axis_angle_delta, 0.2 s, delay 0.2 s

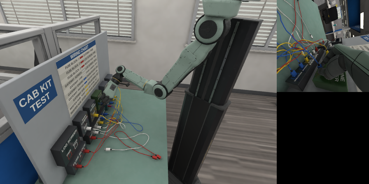R 342 -501 178, 44 -39 -81, 68 74 1, 1, tips 22 43 148, 22 70 151, 8 55 75, -14 52 67. Base. Camera 741 292 816, -58 -62 -53, -75 66 4

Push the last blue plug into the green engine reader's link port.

position: 0.9 -1.2 -0.2; rotation: -0.23 -0.07 0.97 2.2; gripper: 0.0; thumb: 0.3 3.7 -1.8; index: 0.8 -3.9 -2.1; middle: 0.0 0.0 0.0; ring: 0.0 0.0 0.0
base: 0.0 0.0 0.0
